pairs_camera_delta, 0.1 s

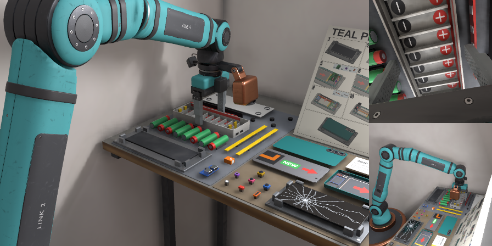R 72 -24 1272, 2 91 42, 66 -32 68, 90. Camera 1337, -2 -91 -41

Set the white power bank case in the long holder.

position x=-1 y=-1 z=+0 rotation rx=-0.3 ry=+0.2 rz=-0.3 grip=-22
